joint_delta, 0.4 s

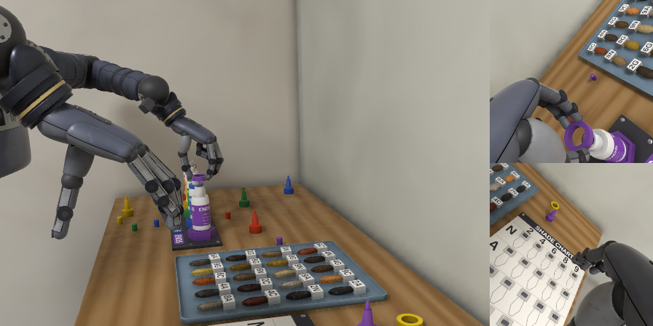R joints 88 93 -84 136 -105 60 -150, 405 -315 238, 0 0 -100, 96 30 0, 96, tips 15 -12 123, 21 106 124, 4 106 125, -13 107 122, -28 104 102. L joints 36 90 -50 136 52 -54 50, 415 317 161, 0 0 -100, -99 14 0, 29, tips 15 -21 124, 25 -65 126, 7 -66 125, -10 -42 56, -22 -41 51. Torso joints 764. Base. Camera 573 -849 395, -5 98 -18, 100 4 -5

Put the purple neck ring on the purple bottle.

R500501500501500500500500 L496508497506501511501485t502488498i498507498m499504499r500498499l500499499
